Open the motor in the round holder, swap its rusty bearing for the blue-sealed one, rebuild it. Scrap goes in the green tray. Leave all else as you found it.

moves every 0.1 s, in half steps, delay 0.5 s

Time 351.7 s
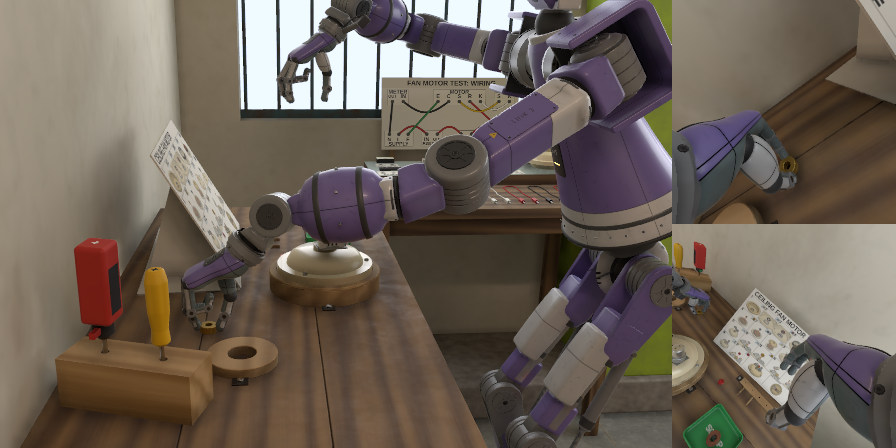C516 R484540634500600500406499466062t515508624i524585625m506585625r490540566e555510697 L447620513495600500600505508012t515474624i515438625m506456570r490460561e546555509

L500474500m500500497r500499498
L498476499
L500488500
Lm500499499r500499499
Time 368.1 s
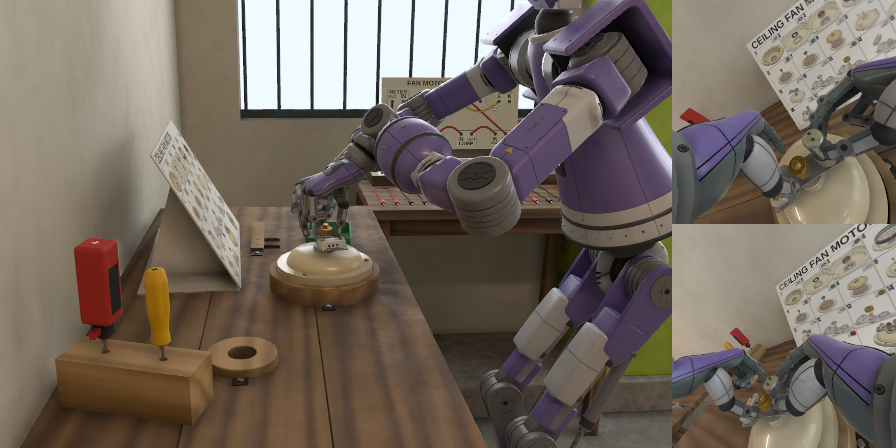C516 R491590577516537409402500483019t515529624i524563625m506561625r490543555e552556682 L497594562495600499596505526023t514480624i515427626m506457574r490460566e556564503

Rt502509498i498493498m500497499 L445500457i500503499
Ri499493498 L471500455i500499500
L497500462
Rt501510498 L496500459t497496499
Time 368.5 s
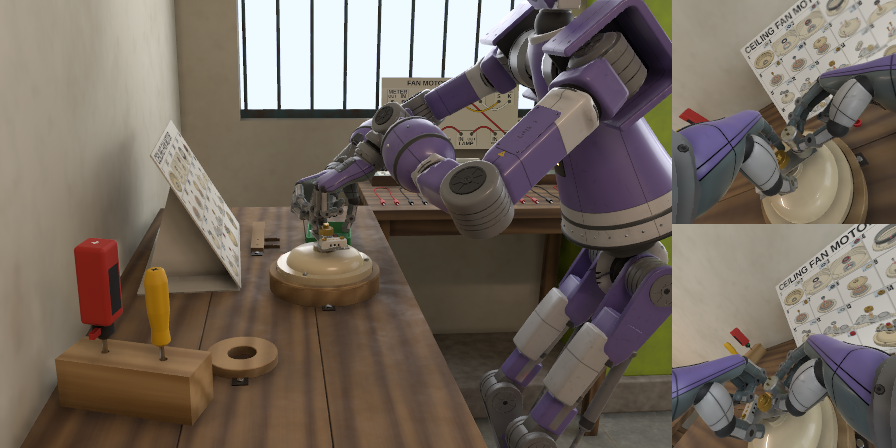C516 R491590577516537409402500482018t515529624i524563625m506561625r490543555e552556682 L499594570495600499596505526025t515480624i515424626m506457574r490460566e553564509

L510500475t496493499
L544500511t496491499
Rt501511497 L553500539t498493499
Rt501513497i499492498m499496499 L529500545t500499500e489508527
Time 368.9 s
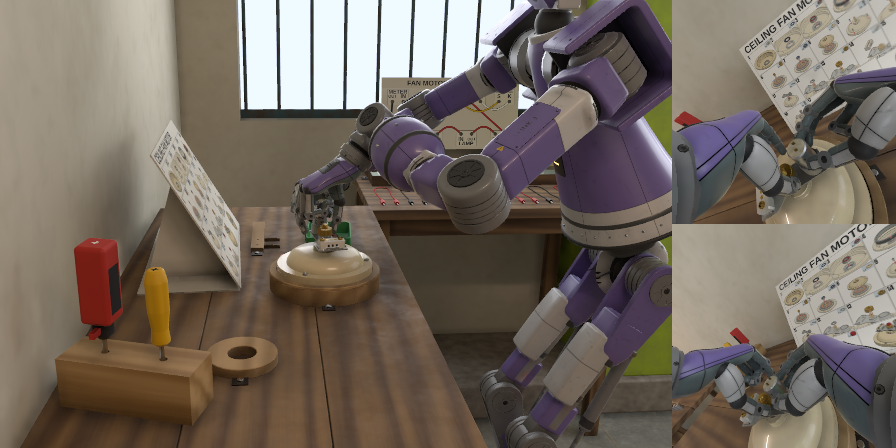C516 R491590577516537409402500483018t516529624i524563625m507561625r490543555e552556682 L492594563495600499596505526028t518485625i515427625m506457574r490460566e554562504

Rt501511497i499493498m499497499 L505500539t501502500
Rt502512497i499492498m500496499 L505502542i501505500
Rt502513496i498491497m500495498 L492502524i501507500
L455500486i501508500
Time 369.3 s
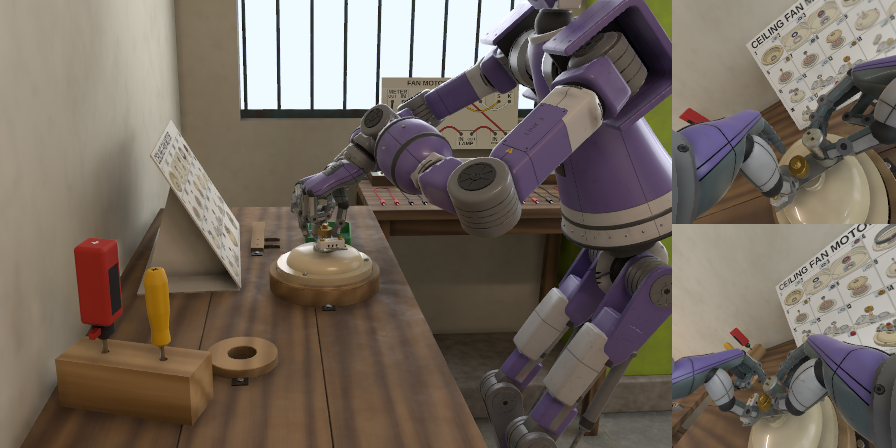C516 R491590577516537409402500483018t516529624i524563625m507561625r490543555e552556682 L497594562495600499596505526022t514479624i515427625m506457574r490460566e556564503

L443498459i500503500
Rt501509498i499493498m500497499 L471500455i499500500
L497500462i499498500
Rt501511497i499492498 L496500456e512490464
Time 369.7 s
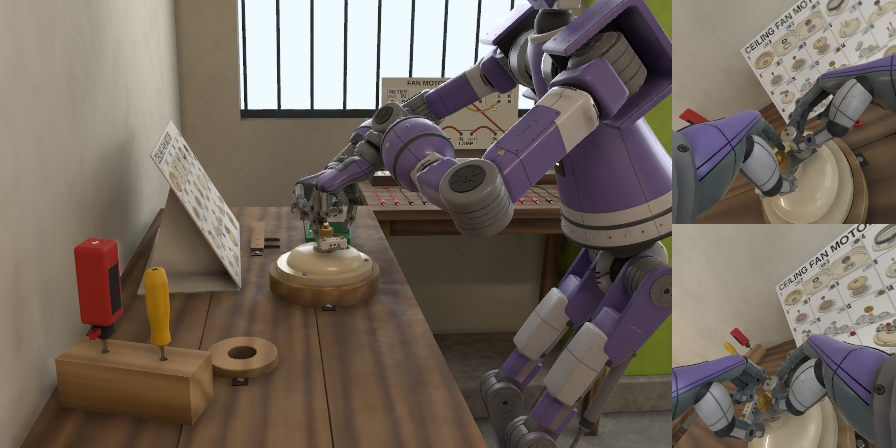C516 R491590577516537409402500483018t515529624i524563626m506561625r490543555e552556682 L498594570495600498596505526023t515479624i515426626m506457574r490460566e553564509

Rt501509498i499493498m500498499 L510500475t496494500i500499500e510494475
Rt501510498m500497499 L543500510t496491500e508508496
Rt501511497i499492497 L553500539t499494500e502516517
Rt501513496m500496498 L530500543t500499500e492512530
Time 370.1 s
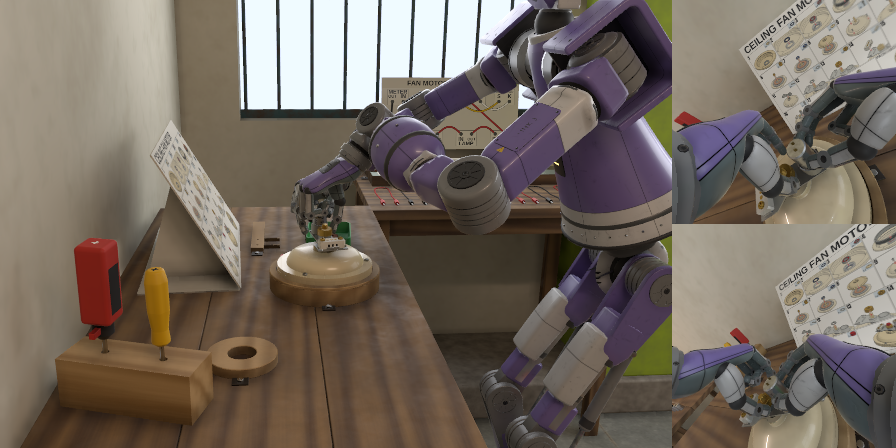C516 R491590577516537409402500483018t515529624i523563625m506561625r490543555e552556682 L492594564495600499596505526027t518484624i515428626m506457574r490460566e554562504

Rt501514496i499491497 L503500538t501501500e484506533
L504502544t501502500i501505499e485506536
L490502525i502507499e487500523
L454500485i501507499e491488498
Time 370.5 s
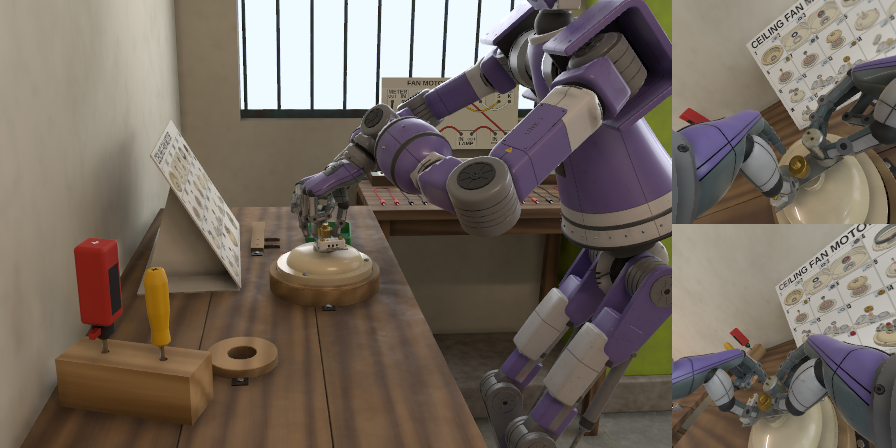C516 R491590577516537409402500483018t516529624i524563625m506561625r490543555e552555682 L498594563495600499596505526022t514478624i515426626m506457574r490460566e555563503

L446500458e499484479
Rt502511497i498492498m499496499 L473500456i499500500
Rt502513497m499495499 L495498461
Ri498491497 L496500456i499498501
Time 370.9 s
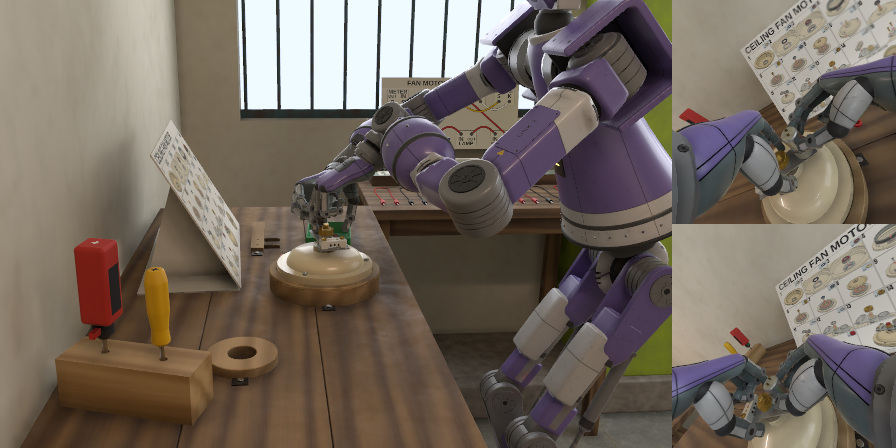C516 R491590577516537409402500482018t515529624i524563625m507561625r490543555e552556682 L498594570495600498596505526023t515479624i515426625m506457574r490460566e553564509

Rt501508498i499493498m500498499 L509502472t494494499
Rt501509497i499492497m500497498 L544502506t492490499
Rt501511497m500496499 L553500536t496493499
Rt501513496i499491497m500496499 L527500544t500499500
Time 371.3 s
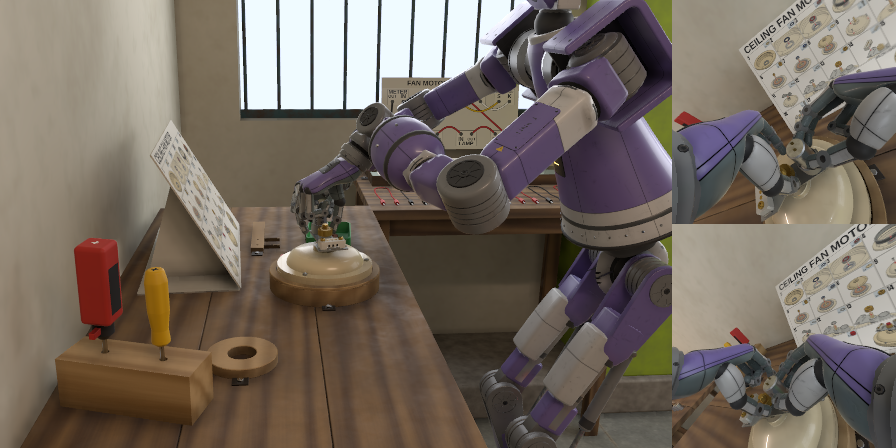C516 R491590577516537409402500483018t516530624i524563625m506561625r490543555e552555682 L492594564495600499596505526026t520483625i515428625m506457574r490460566e553562504

L505500539t501501500e483500532
L505502542t502502500i501505499e482500534
L492500524i502508499
L455500486i501507498
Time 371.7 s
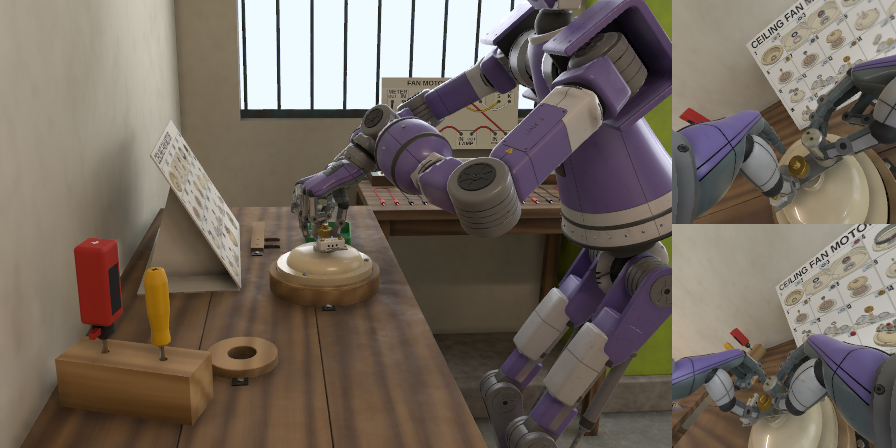C516 R491590577516537409402500483018t515529624i523563625m506561625r490543555e552555682 L498594563495600499596506526022t513478624i515426626m506457574r490460566e556564503

L445498460i500503499
Rt502511498i499493498m500497499 L471500455i500499500
Rt502512497i499492498m500496499 L495500461
Rt501513496m500496498 L495500458t497496500
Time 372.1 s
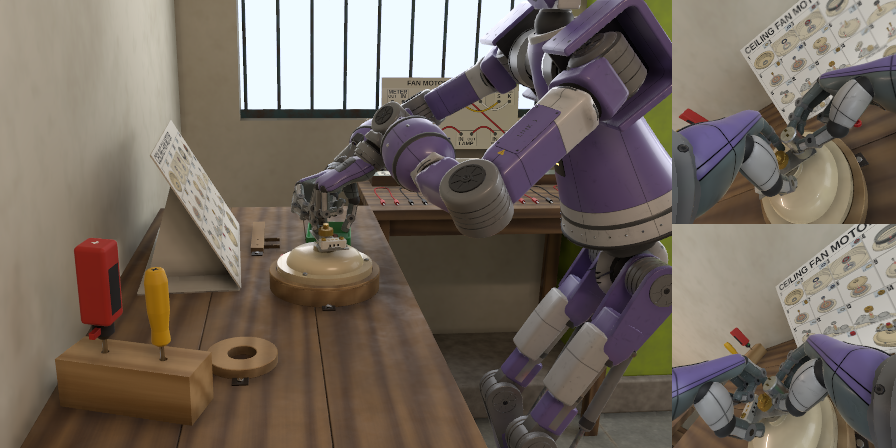C516 R491590577516537409402500483017t515529624i524563625m506561625r490543555e552556682 L499594570495600498596505526024t514479624i515424626m506457574r490460566e553564509

Rt501513496i499491497 L510500475t496493500
L544500509t495489499e509506495
L555502537e501512516
L529500545t500499500e489508527
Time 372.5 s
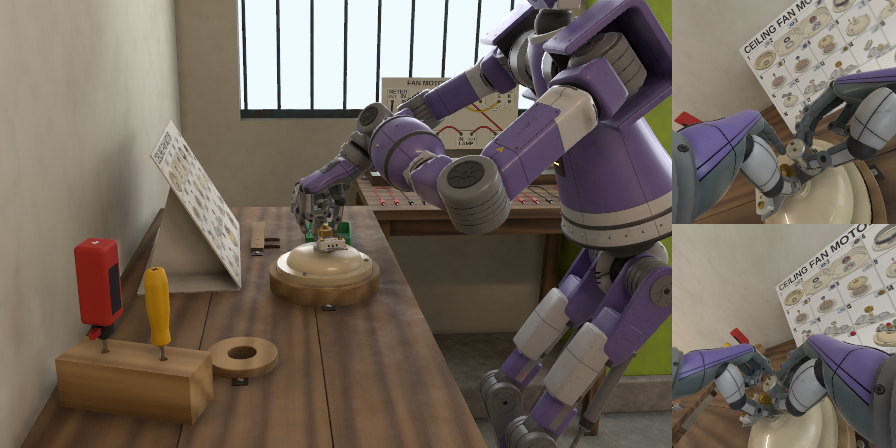C516 R491590577516537409402500483017t516530624i524563625m506561625r490543555e552555682 L492594563495600499596505526028t518485625i515427625m506457574r490460566e554562504

L504500541t502502500
L504500544i500506500
L492502524i501508500
L455500483t500501500
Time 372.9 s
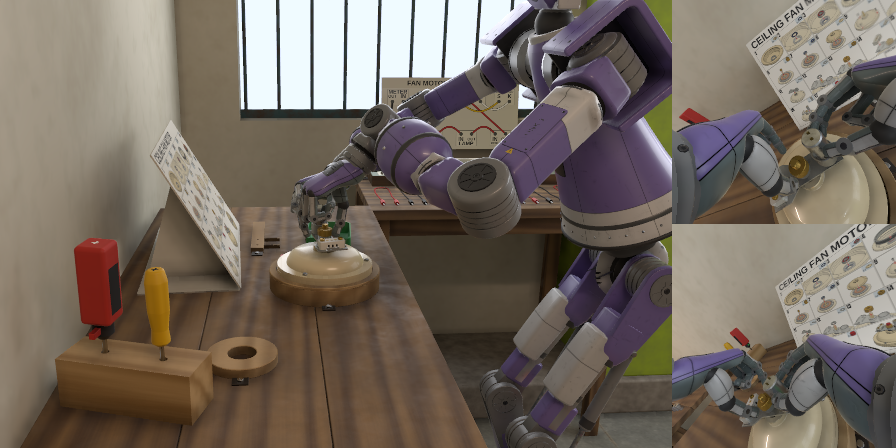C516 R491590577516537409402500483017t516530624i524563625m507561625r490543555e552556682 L497594562495600499596505526022t514478624i516427625m506457574r490460566e556563503

L443498459
Rt501511498i499492498 L471500455i500499500
Rt502513497 L495500461
L496500456t497496500
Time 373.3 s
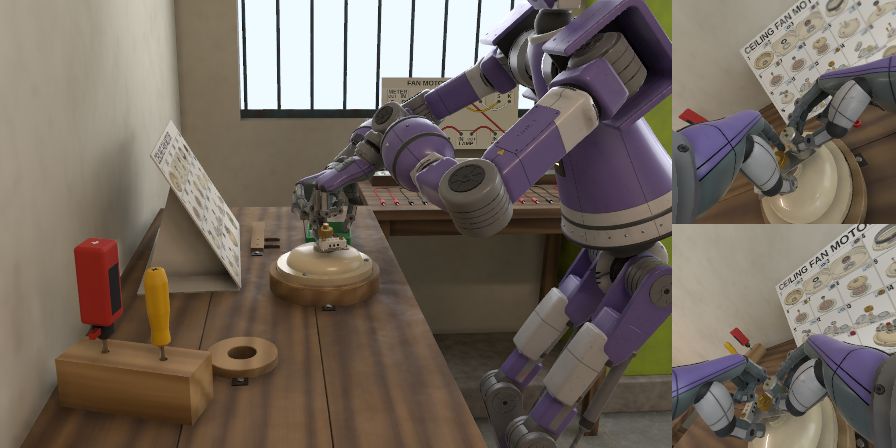C516 R491590577516537409402500482017t515530624i524563625m507561625r490543555e552556682 L499594570495600498596505526024t515479624i515425625m506457574r490460566e553564509

Ri498491497 L496500472500494500500t496493500
Rt501512497i498490497 L510500503500484500500t496489499
L521500529500476500500t499491499e485510539
L520500533500472500500e483510545
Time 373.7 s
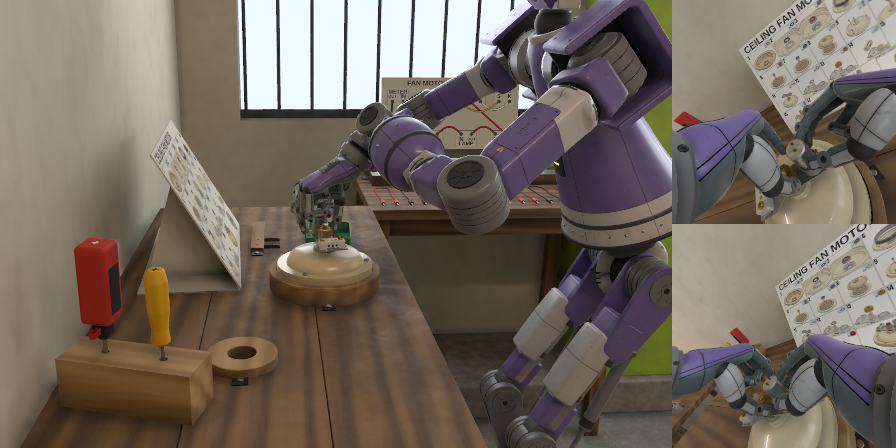C516 R491590577516537409402500483017t515530624i524563625m507561625r490543555e552556682 L492594564495600499596505526027t518484625i516428625m506457574r490460566e554562504

L511502521500472500500t502496500
L504506508500472500500t502499500
L502504501500478500500t501503500
Lt501504500
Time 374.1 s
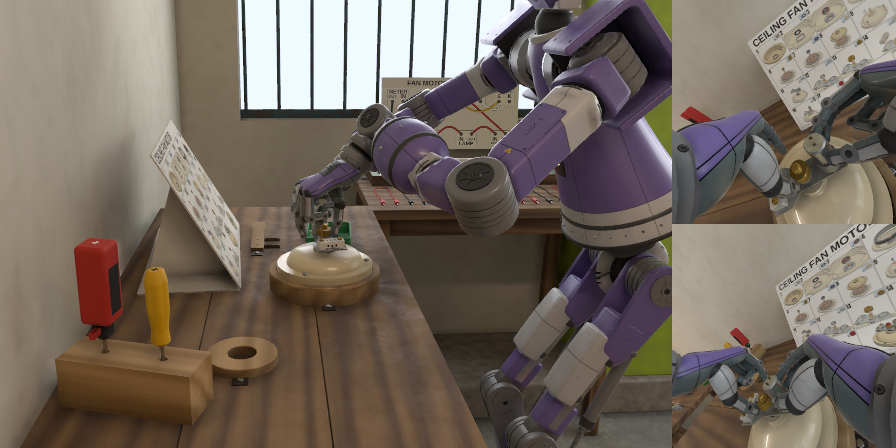C516 R491590577516537409402500483017t516530624i524563625m507561625r490543555e552556682 L494594562495600498594505535023t512479624i515427625m506457574r490460566e554563506

hold
hold
hold
Lt500495500i499505500
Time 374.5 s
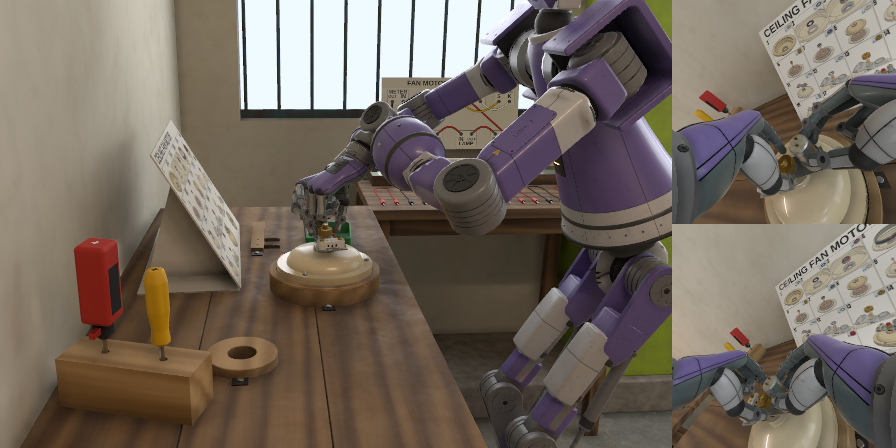C516 R491590577516537409402500483017t516530624i524563625m506561625r490543555e552556682 L495594564496600498585505552020t514476624i515427625m506457574r490460566e552565513

hold
Li500505500
Lt500497500i500506500
Lt500497500i500506500
Li500506500
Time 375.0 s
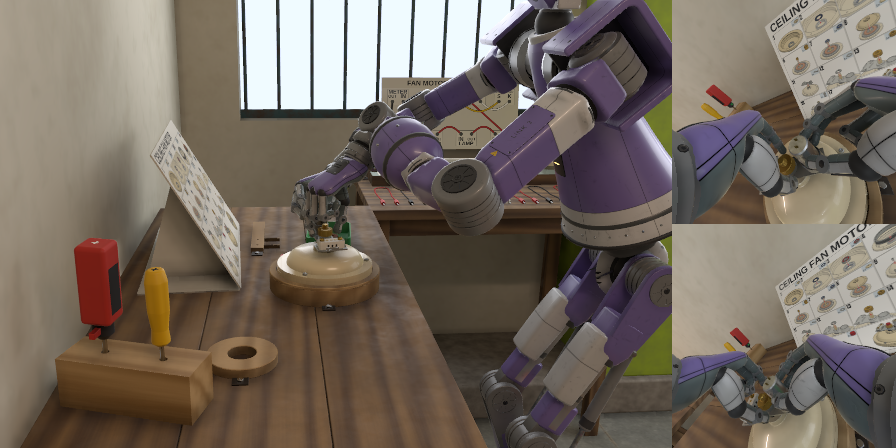C516 R491590577516537409402500483017t516530624i524563625m506561625r490543555e552556682 L495594565496600498585505553022t515479624i515428626m506457574r490460566e552565513

Lt500497500i500501499
Lt500501500i500503499
L500500500500498500500t501486496i503518494m500500499r500500499
Lt503471489i506532487m500500497r500500497
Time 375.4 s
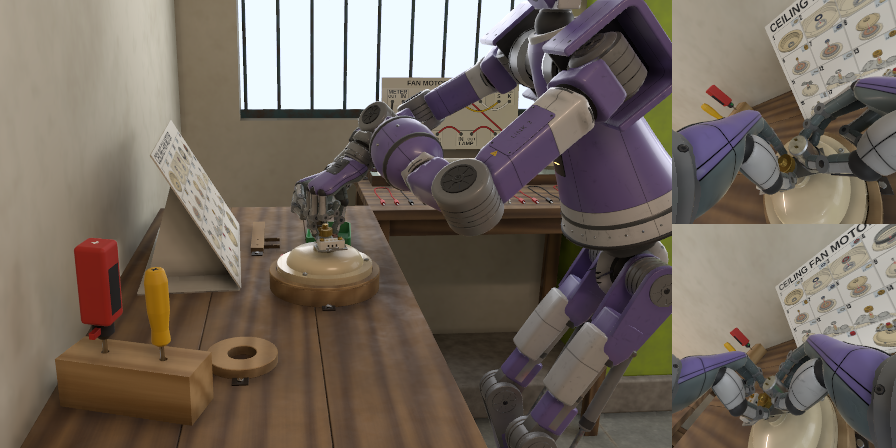C516 R491590577516537409402500483017t516530624i524563625m506561625r490543555e552556682 L495594565496600498585505553013t515473624i515434626m506457574r490460566e552565513

Lt505461482i509541479
Li508539479m500500497r500500497
Lm500500497r500500497
Lm500500497
Li508539479m500500497r500500497
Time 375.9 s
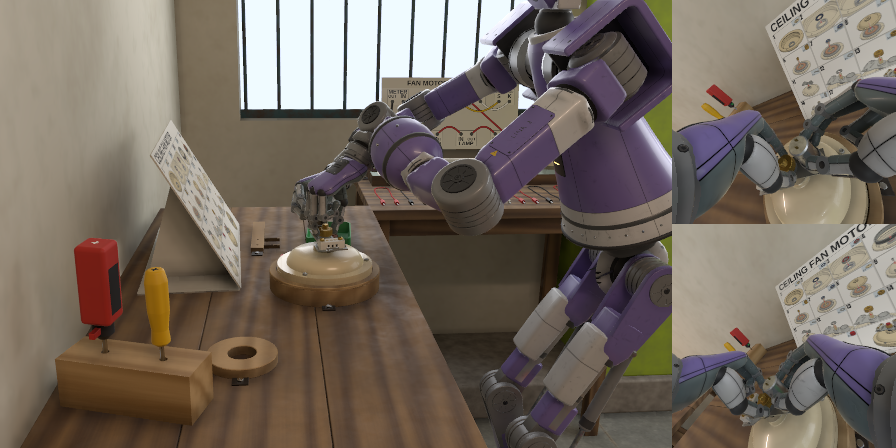C516 R491590577516537409402500483017t516530624i524563625m506561625r490543555e552556682 L495594565496600497584505554010t515471624i515437625m506457572r490460564e552565513

L500500500
L500500500500510500500m500500497r500499497
L500500500500524500500
L500500500500534500500
L499500502500540500500m500500497r500499498
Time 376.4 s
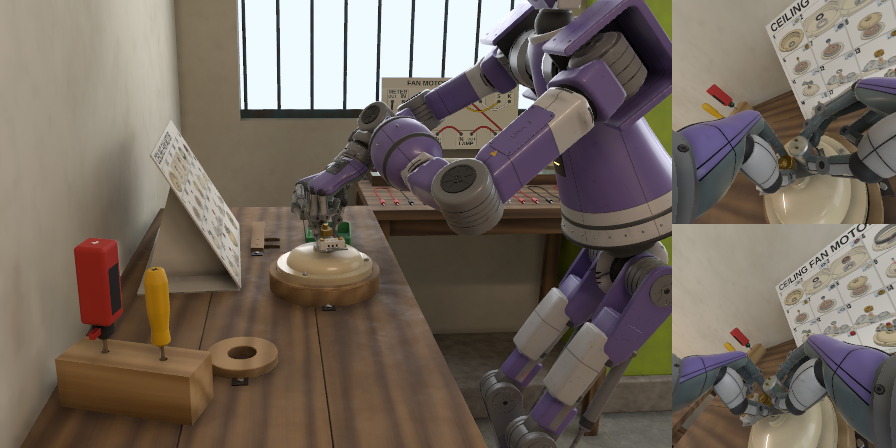C516 R491590577516537409402500483017t516530624i524563625m506561625r490543555e552556682 L495594565496600497584505553009t515471624i515437625m506456569r490460560e552565513

Rt500513496i499491497m499496499 L499500502500540500500e509484459
L499500502502540501500
L498500503502540501500t501463482m500499499r500498499
L498500503500542500500
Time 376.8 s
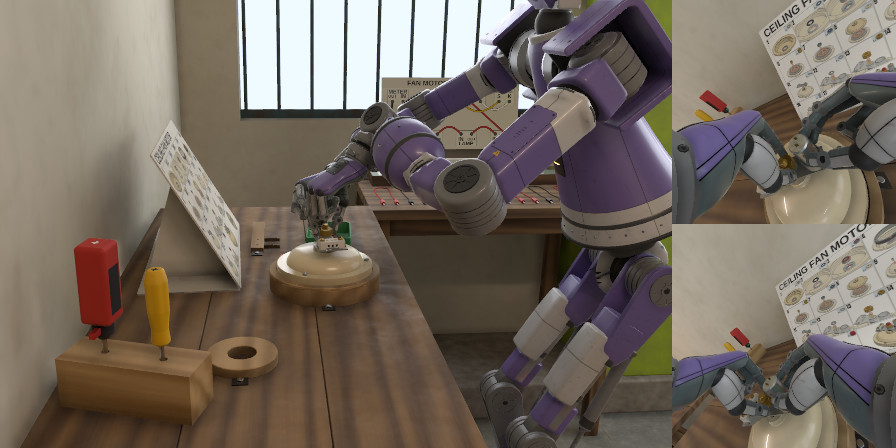C516 R491590577516537409402500483017t515530624i524563625m506561625r490543555e552556682 L495594564495600498593505538009t517471624i515437625m506456566r490459557e553564509

L499500502500534500500
hold
hold
Lt497463482
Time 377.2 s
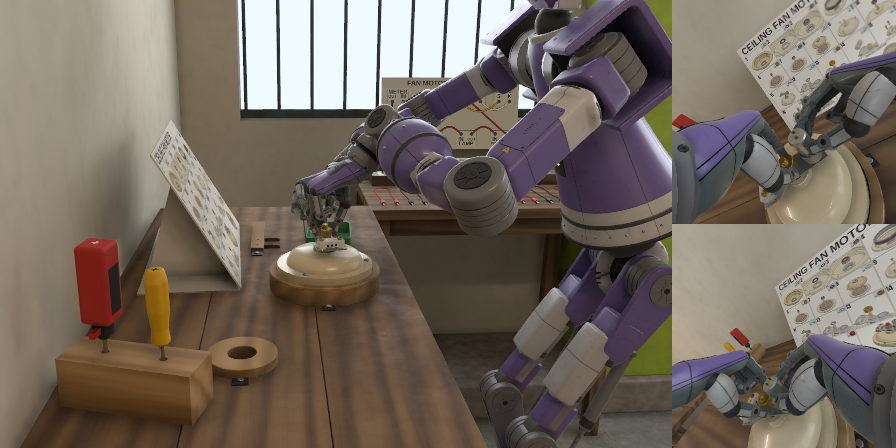C516 R491590578516537409401500483017t515529624i524563625m506561625r490543555e552555682 L495594564495600499599505514009t519470624i515437625m506456563r490458556e555562501

hold
Rm500498499
hold
Rt500507498i499496499m500499500
